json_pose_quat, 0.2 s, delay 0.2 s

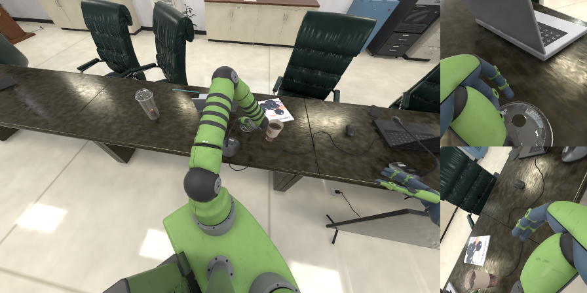R 581 -94 1124, -1 95 -31, 91 -12 -40, 118, tips 15 -28 141, 23 110 144, 6 110 144. L 605 565 777, 43 23 -87, 47 -88 0, 63, tips 16 13 143, 15 -96 144, 7 -33 80. Camera 14 60 1594, 32 46 -83, 83 -56 0
{"right": {"position": [0.581, -0.094, 1.124], "rotation": [0.498, -0.677, -0.441, -0.315], "gripper": 0.118, "thumb": [0.015, -0.028, 0.141], "index": [0.023, 0.110, 0.144], "middle": [0.006, 0.110, 0.144]}, "left": {"position": [0.605, 0.565, 0.777], "rotation": [0.061, -0.939, -0.235, -0.243], "gripper": 0.063, "thumb": [0.016, 0.013, 0.143], "index": [0.015, -0.096, 0.144], "middle": [0.007, -0.033, 0.080]}}

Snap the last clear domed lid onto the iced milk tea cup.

{"left": {"position": [0.605, 0.564, 0.766], "rotation": [0.061, -0.939, -0.234, -0.243], "gripper": 0.064, "thumb": [0.015, 0.014, 0.144], "middle": [0.007, -0.033, 0.081]}}
